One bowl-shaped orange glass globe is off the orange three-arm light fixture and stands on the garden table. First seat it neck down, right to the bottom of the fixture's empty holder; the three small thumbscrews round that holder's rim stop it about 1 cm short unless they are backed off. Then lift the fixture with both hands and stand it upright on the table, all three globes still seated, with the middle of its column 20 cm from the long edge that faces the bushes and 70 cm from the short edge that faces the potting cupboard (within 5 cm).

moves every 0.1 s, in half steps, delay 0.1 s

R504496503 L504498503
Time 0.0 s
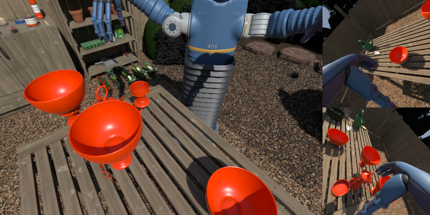C545 R453555399500600500483500401116t515473639i523611642m506611642r489611637e407514536 L593554348500600500517500599116t515527639i523389642m506389642r489389637e711542403

R500502504498502496500t500503501i500496500m500496500r500496500 L495502507500504500500
R496510509495504489500t500506502i500493500m500493500r500493500 L483512515499510503500
R489522514490506480500t500509502i500490500m500490500r500490500 L466522526497520504500
R485530519487508473500t500509501i500490500m500489500r500489500 L452532533497528504500
R481536521485510470500t500507501i500495500m500495500r500495500 L442538540497532504500
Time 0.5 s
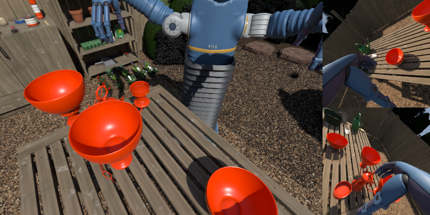C545 R451560401513599494479497402103t515482641i523600642m506601642r490601637e400526540 L587559352498600499530502595116t515527639i523389642m506389642r489388637e710545401

R481540521484510468500t500506500i500495500m500495500r500495500 L440542541498534505500e488524481
R485534519487508470500t500505501m500499500r500497500 L451534536498530505500e488516486
R492526515492506479500t500514502i500492500m500496500 L466526526500522504500
R496516511493506486500t500501500i500499500m500499500e478578504 L477518521499516503500
R498516510494504487500t500507501i500496500m500497500e486562512 L480518519499514503500
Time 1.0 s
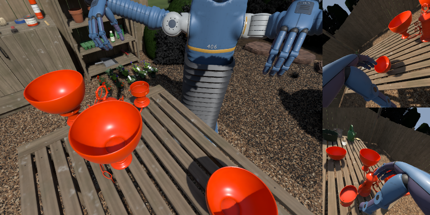C545 R448569404534592482470492405084t515495643i523592642m506595642r490596637e388557544 L574568360495600498551504586116t515527639i523389642m506389642r489388637e708549397

R496516511493504486500t500493499i500503500m500499500e494548519 L477518521499516503500
R495520512492504484500t500495499m500499500e505520538 L469520522499518503500
R494524514491506482500m500501500e515498553 L465522524499520503500
R490526516492506479500t500499498e521486561 L464526527500522504500
R488530517489508474500e525488568 L458530532498526505500
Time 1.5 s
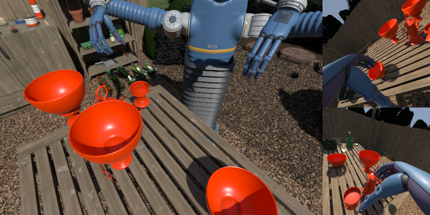C545 R447574407547584474465491407092t515488643i523595642m506595642r490596637e390561556 L565574366493600498565506576116t515527639i523389642m506389642r489388637e705553394

R487538520485510470500e530490574 L449538537498530505500
R486542521484510468500t500499498 L442540540498532505500
R484544521486510467500 L440542541498534505500
R486546521486510467500t500501500 L442542540498534505500
R486544521484512468500 L444542539498534505500
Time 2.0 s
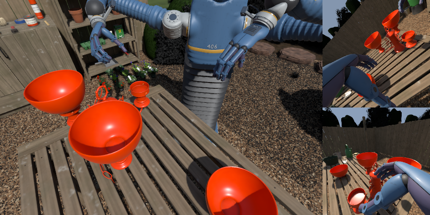C545 R444585411566563459454490412092t515488641i523595642m506595642r490596637e398560574 L550585375488599499584510554116t515527639i523389642m506389642r489388637e697560386

R487542522484512468500 L444540539498534505500e461532470
R487542522486512467500 L442540540498534505500e453530470
R487542520487510469500 L445540537498532505500
R489542519487508470500 L448540535498530505500
R492538515487508473500 L453534532498528505500
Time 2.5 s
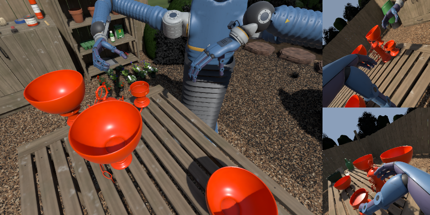C545 R440596415576535445443494418092t515488641i523595642m506595642r490596637e401572585 L534596385484599501595515527116t515527639i523389642m506389642r489388637e686569379

R494532514488508477500 L457530530497526504500
R496530513489508479500 L461526529497524504500e459522480
R500534509491506478500 L461528529497522504500
R505540502490504480500 L457530530498524505500
R511544495492500484500 L455530531500526504500
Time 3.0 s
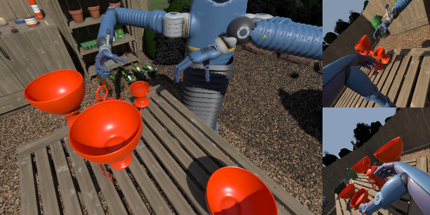C545 R439603417577515438438498422092t515488641i523595642m506595642r490596637e403591589 L524604392482598502598518507116t515527639i523389642m506389642r489388637e678574375

R521550485494498487500 L455532531499526503500
R530556474496496491500 L457530530497526504500
R536560469496494493500 L457530530498526505500e444532486
R537560466496494496500 L457530530500526504500
R535560467496494496500 L456530529497524504500
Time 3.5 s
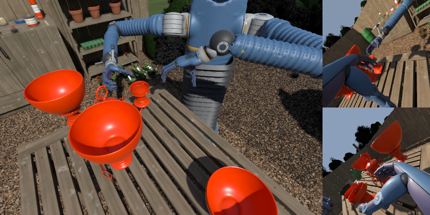C545 R446619410580503441440500420092t515488641i523595642m506595642r490596637e402620581 L510613400480598506596521481116t515527639i523389642m506389642r489388637e662585369

R533554472498494496500 L462528526497522504500
R529544477499494498500 L470520524499518503500
R518524487 L485508514501510502500
R509506496 L496502506
R504496503500500500500
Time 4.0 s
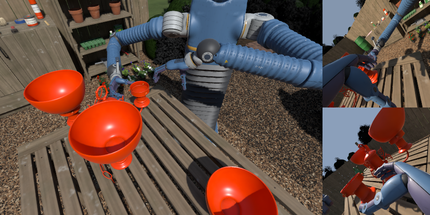C545 R452629404583500444444500417092t515488641i523595642m506595642r490596637e402632574 L503619404479597508592522469116t515527639i523389642m506389642r489388637e654591368

hold
R501496502
hold
hold
R504492503 L504494503
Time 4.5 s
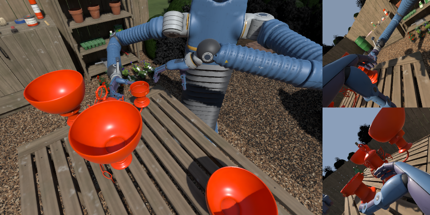C545 R452629404583500444444500417092t515488641i523595642m506595642r490596637e402632574 L503619405479597508592522469116t515527639i523389642m506389642r489388637e654591368

L504492503
hold
hold
Li500494498m500493500r499494499
Li501481493m499483497r497483495
Li501481493m499480495r495481493
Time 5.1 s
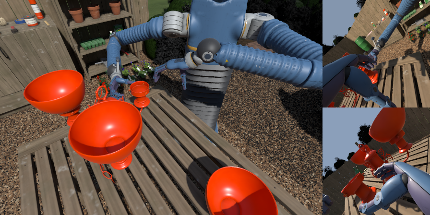C545 R452629405583500444444500417092t515488641i523595642m506595642r490596637e402632574 L503618405479597508592522469116t515527639i523386641m506385642r489385637e654591368

Li501481491m498480493r496481492
Li502482489m499482493r497483491
Li502483489m499487495r498487493
Li502483487m500490496r499490495
Li501484486m500492498r499493497
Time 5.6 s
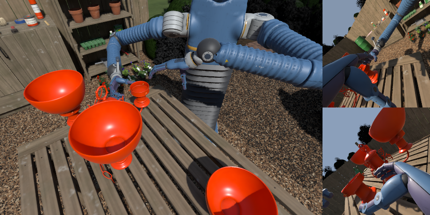C545 R452629405583500444444500417092t515488641i523595642m506595642r490596637e402632574 L503618405479597508592522469116t515527639i526354625m504356633r483357625e654591368

Li501488488m500493498r500494497
Lm500494498r499494497
Lm500493497r499494497
Li500499499m500493497r499495497
Lm500494497r500494495
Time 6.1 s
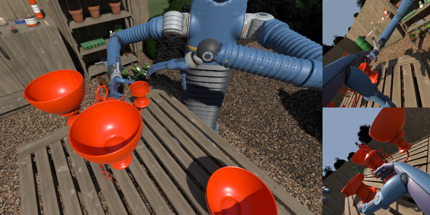C545 R452629405583500444444500417092t515488641i523595642m506595642r490596637e402632574 L503618405479597508592522469116t515527639i527340611m504344629r482346620e654591368

R508496498t500498500i500502500m500502500r500502500 Lm500494497r500494495
R520496490 Lm500494496r500495495
R525496487 Lm500494496r500496497
R521496489 Lm500494495
R516496492 Lm500495496r500499499
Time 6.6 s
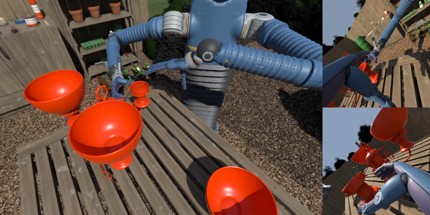C545 R455629403583500444444500417095t515486641i523597642m506597642r490597637e400630571 L503618405479597508592522469116t515527639i527339611m504335624r482339613e654591368

R513498494 Lm500495496
R513498494 Lm500496497
R515496495e484474481
R517494494e478460478
R519492493
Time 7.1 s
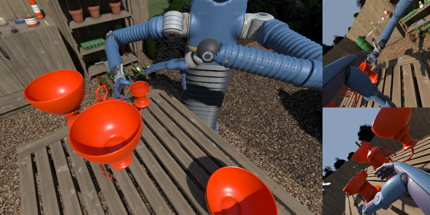C545 R458629400582500443443500418096t515486641i523597642m506597642r490598637e396624566 L503618405479597508592522469116t515527639i527339611m504327618r482338612e654591368

R521492492
R532496484
R547496474e455408415
R554498469e458412403
R548500471e469432411
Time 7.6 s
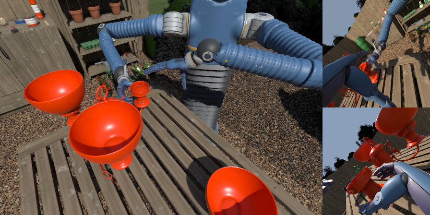C545 R466629396583500444444500417096t515486641i523597642m506597642r490598637e387604551 L503618405479597508592522469116t515527639i527339611m504327618r482338612e654591368

R540496478e477448427
R534494483e485462438
R525496487e489476452
R520494490
hold
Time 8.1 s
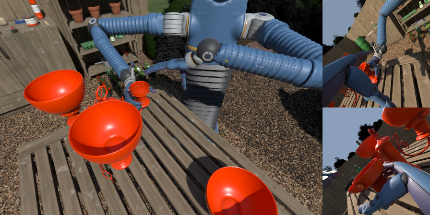C545 R474629390583500444444500417096t515486641i523597642m506597642r490598637e383595537 L503618405479597508592522469116t515527639i527339611m504327618r482338612e654590368

R506496499
hold
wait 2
Rt500502501i500497500m500497500r500497500
Rt500503502i500495500m500495500r500495500
Rt500504500m500495500r500495500
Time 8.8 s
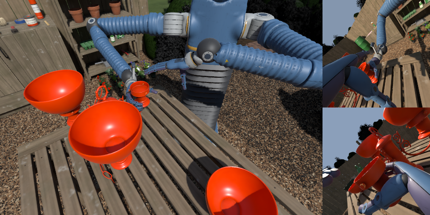C545 R475629390583500444444500417093t515487642i523595642m506596642r490596637e383595536 L503618405479597508592522469116t515527639i527339611m504327618r482338612e654590368

Rt500502500i500495500m500495500r500495500
Rt500504499i500495500m500495500r500495500
Rt500503499i500495500m500495500r500495500
Ri500495500m500495500r500495500
Rt500505499i500495500m500495500r500495500
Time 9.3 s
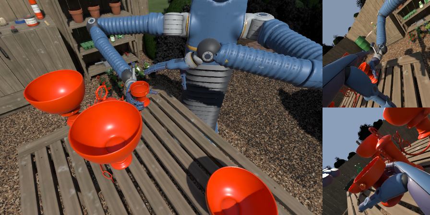C545 R475629390583500444444500417082t515490642i523587642m506587642r490588637e383595536 L503618405479597508592522469116t515527639i527339611m504327618r482338612e654590368

Rt500499500i500495500m500495500r500495500
Rt500499500i500495500m500495500r500495500
Ri500495500m500495500r500495500
Ri500495500m500495500r500495500
Ri500495500m500495500r500495500
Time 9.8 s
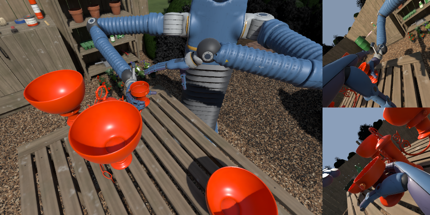C545 R475630390583500444444500417074t515491641i523580642m506580642r490580637e383595536 L503618405479597508592522469116t515527639i527339611m504327618r482338612e654590368

Ri500495500m500495500r500495500
Ri500495500m500495500r500495500
Ri500495500m500495500r500495500
Ri500495500m500495500r500495500
Ri500495500m500495500r500495500
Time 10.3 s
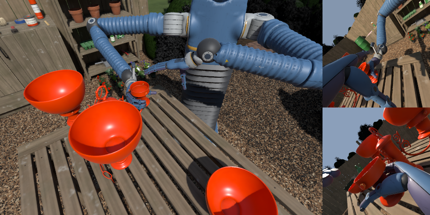C545 R475629390583500444444500417066t515491641i523572642m506572642r490572637e383595536 L503618405479597508592522469116t515527639i527339611m504327618r482338612e654590368

Ri500495500m500495500r500495500
Ri500495500m500495500r500495500
Ri500495500m500495500r500495500
Ri500495500m500495500r500495500
Ri500495500m500495500r500495500
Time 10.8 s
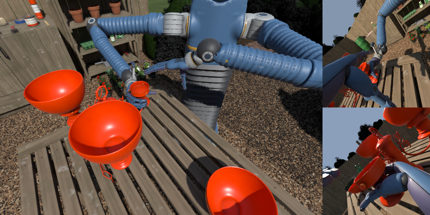C545 R475629390583500444444500417059t515491641i523565642m506565642r490565637e383595536 L503618405479597508592522469116t515527639i527339611m504327618r482338612e654590368

Ri500495500m500495500r500495500
Ri500495500m500495500r500495500
Ri500495500m500495500r500495500
Ri500495500m500495500r500495500
Ri500495500m500495500r500501500
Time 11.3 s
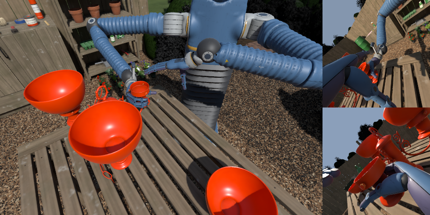C545 R475629390583500444444500417051t515491641i523557642m506557642r490558638e383595536 L503618405479597508592522469116t515527639i527339611m504327618r482338612e654590368

Ri500495500m500495500
Ri500495500m500495500
Ri500495500m500495500
Ri500500499m500495500
Rt500505501i499496498m500499499r500499500
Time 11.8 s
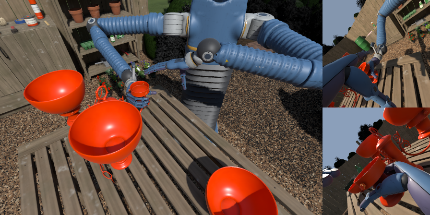C545 R475630390583500444444500417044t515491641i523551643m506548642r490559638e383595536 L503618405479597508592522469116t515527639i527339611m504327618r482338612e654590368

Rt500515504i498492496m500498498r500498499
Rt500525505i497487494m500496496r500497499
Rt500525505i497486494r500496498
Rt500520503r500496499
R500496500t501516502i498486495r500496499
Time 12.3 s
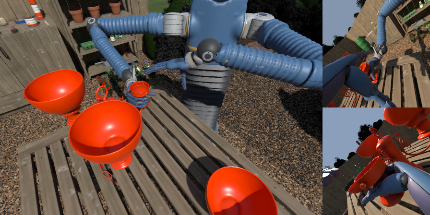C545 R475629390582501443443500418027t515503645i522548641m506543638r490557636e383595536 L503618405479597508592522469116t515527639i527339611m504327618r482338612e654590368

Rt501513501i498486494
hold
hold
Rt499515502i497489496 L494504505501502506500
L484512508503502514500
L472524512506500521500
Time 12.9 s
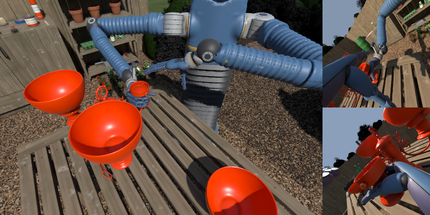C545 R475629390582501443443500418027t515503645i523548641m506543638r490556637e383595536 L503618405478597508592524468116t515527639i527339611m504327618r482338612e654592368

Rt500512501i497487495 L465530515510498524500
L460534518511500526500e485578505
L457534517510500529500e484582508
L457534517508500530500e484590513
L462534517510500529500e484592517
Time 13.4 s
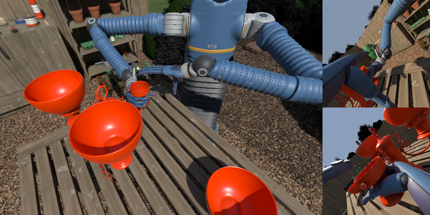C545 R475629390582501443443500418027t515503645i522548641m506543638r490555636e383595536 L490627409455588516583548471116t515527639i527339611m504327618r482338612e651614370

Rt500512501i498488495r500498500 L467532514507500523500
L474532511506500517500
L483526506503500510500
Ri497489496 L492522502
L496514502
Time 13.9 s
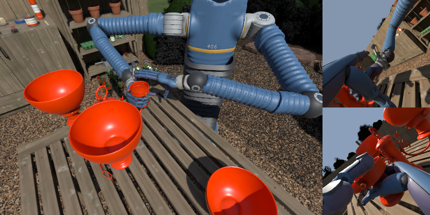C545 R475629390582501443443500418028t515502645i523548641m506543638r490556637e383595536 L482635412442579520575561474116t515527639i527339611m504327618r482338612e648627373

L499510503
L501504502
hold
hold
L503502501
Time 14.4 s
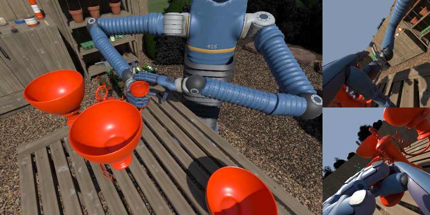C545 R475629390582501443443500418028t514502645i522549641m506543638r490555637e383595536 L482638412442579520575561474116t515527639i527339611m504327618r482338612e648629373

Rt500512501i499489496r499499500 L502508499
L503510501
L503506501
Ri498490496 L504502500
L508500498r499500501
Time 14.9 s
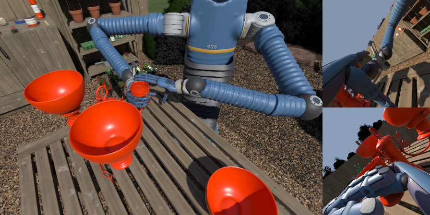C545 R475629390582501443443500418030t514501644i523549642m506543638r490556637e383595536 L482640411442579520575561474116t515527639i527339611m504327618r482337611e648631374

L514498497
L519498497r498502503
L521498494r498506507
Rt501513502i498491497r500499500 L521498494r497506507
L522498491r496504504e520502504
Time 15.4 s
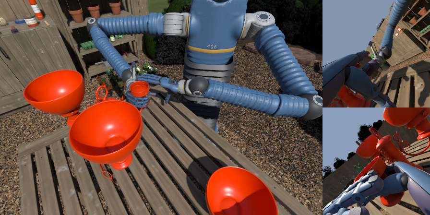C545 R475629390582501443443500418030t514501644i523549642m506543638r490556637e383595536 L486640410442579520574561473116t515527639i527339611m504327618r483337612e652631375

L522498491r495501500e520500504
L522496491r493498496e518502504
L521496492r492497495e518504504
L515498495r494498496e513504503
L512496496r500501501e508504503
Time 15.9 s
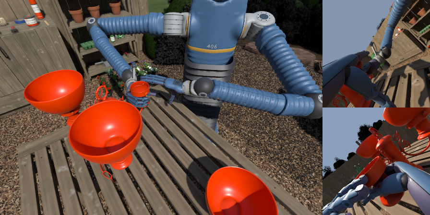C545 R475629390582501443443500418029t515502645i523550642m506543638r490556638e383595536 L491640408442579520574561473116t515527639i527339611m504327618r477335608e658631376

L506496499r505504505e503504501
Lr508506509e500502500
Lr510505507
Lr510505507
Lr505507508
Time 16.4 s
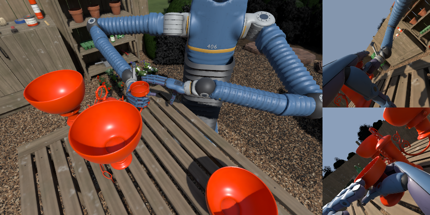C545 R475629390582501443443500418029t515502645i523550642m506543638r490556638e383595536 L491640408442579520574561474116t515527639i527339611m504327618r488339615e658631376

L501492502r497502502
L499484503r493498497
L494480505r493496495
L482484509r491493491
L470490513
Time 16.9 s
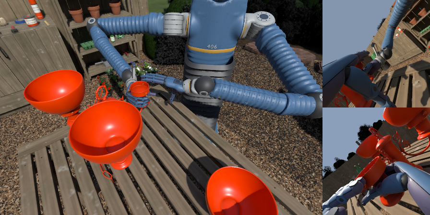C545 R475629390582501443443500418029t515502645i523550642m506543638r490556638e383595536 L490637409442579520575561474116t515527639i527339611m504327618r483339614e657630375

L463496516r499499498
L467500514r502501502e462500495
L476500510r503502503e471500496
Rt500513501i498491497r499499501 L487498506e481502498
L496498504e491504500
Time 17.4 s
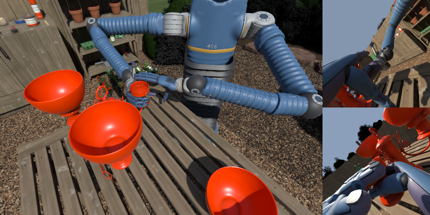C545 R475629390582501443443500418029t515502645i523550642m506543638r490556638e383595536 L482637411442579520575561474116t515527639i527339611m504327618r481337612e648629373

Le496504500
Rr500497499
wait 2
L502502499
L502506499
L502508499
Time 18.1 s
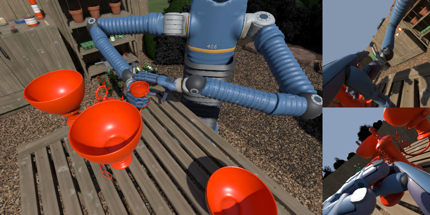C545 R475629390582501443443500418030t514501644i523550642m506543638r490557639e383595536 L481638411442579520575561474116t515527639i527339611m504327618r481337612e648629373

L502508499
L504506500
L508504498
L512500496r500502503
L515500495r500504505
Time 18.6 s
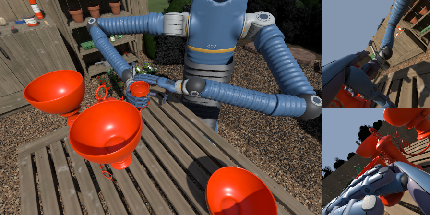C545 R475629390582501443443500418030t514501644i523550642m506543638r490557639e383595536 L482640411442579520575561474116t515527639i527339611m504327618r482335609e649631374

L518500496r500507508
L520500495r500509510
L520500495r500510510
L521502492r500511510
L521502492r499510510e517502503
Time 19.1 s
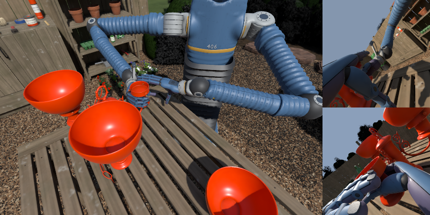C545 R475629390582501443443500418030t514501644i523550642m506543638r490557639e383595536 L486640409442579520574562473116t515527639i527339611m504327618r482338613e654632375

L520502495r499508508e517500503
Rt502514502i498490496r499498500 L518502496r498505507e515502504
L517502494r499505507e513506504
L515504495r499506507e510506502
L510502497r500508509e504504500
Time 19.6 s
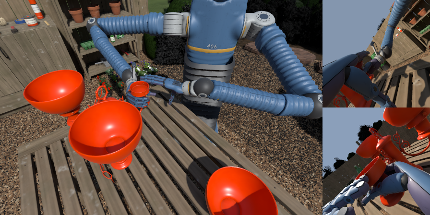C545 R475629390582501443443499418030t515501644i523550642m506543638r490557639e383595536 L490640407442579520574562473116t515527639i527339611m504327618r481335610e658632376

Rr500496499 Lr499502502e500502500
Lr498495493
hold
Lr497495492
Lr497495492
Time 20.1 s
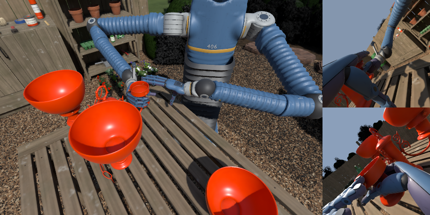C545 R475629390582501443443499418030t515501644i523550642m506543638r490557639e383595536 L491640407442579520574562473116t515527639i527339611m504327618r482332606e658632376

L501492502r497495492
L500484504r496495492
L494478510r497496493
L483482515r501503505
L472488516r503506509e466490490
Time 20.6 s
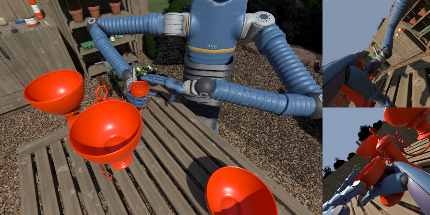C545 R475629390582501443443499418030t515501644i523550642m506543638r490557639e383595536 L490638408442579520575561474116t515527639i527339611m504327618r478327598e657630375

L465496515r503506509e460494491
L467498514r502505506e462500495
L477500512r501504505e470504497
L487500506e481504498
Rt500513502i498491497 L496500504e489504501
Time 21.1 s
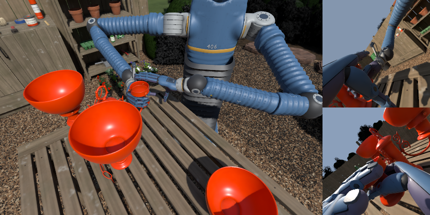C545 R475629390582501443443499418030t515501644i523550642m506543638r490557639e383595536 L482638411442579520575561474116t515527639i527339611m504327618r481336611e648628373

Le496504500
hold
hold
hold
hold
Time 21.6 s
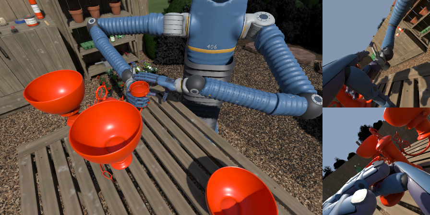C545 R475629390582501443443499418028t515503645i522550642m506543638r490556639e383595536 L481638411442579520575561474116t515527639i527339611m504327618r481337612e648629373

hold
hold
L495500503
L490504503
L492510502
